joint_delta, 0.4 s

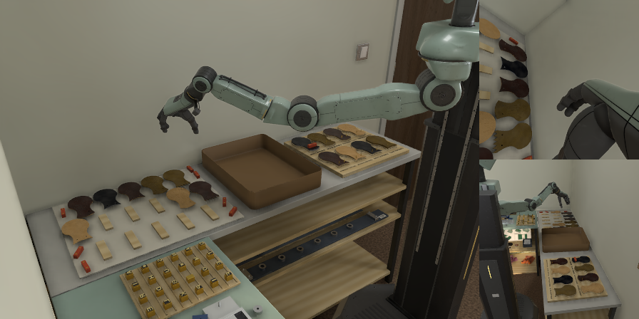R joints 41 71 43 -20 -74 -7, 677 -615 279, -24 -31 -92, 73 -68 4, 99, tips 19 -4 149, 30 115 150, 8 115 150, -13 49 80. Torso joints 593. Base. Camera 1201 748 879, -44 -77 -45, -86 50 -2

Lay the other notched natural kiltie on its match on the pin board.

R499504489498506503501t500499500i500500500m500500500r500500499 B526500502
